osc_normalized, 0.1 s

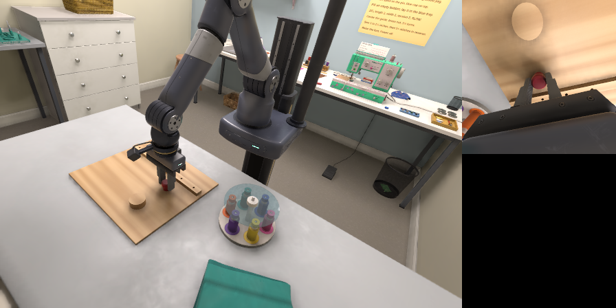R 516 -36 33, -1 0 -100, -6 -100 0, 29. Base. Camera 889 354 546, -72 -37 -58, -54 83 14

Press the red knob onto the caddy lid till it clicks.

[0.000, 0.000, 0.000, 0.000, 0.000, 0.000, 0.75, 0.000, 0.000, 0.000]
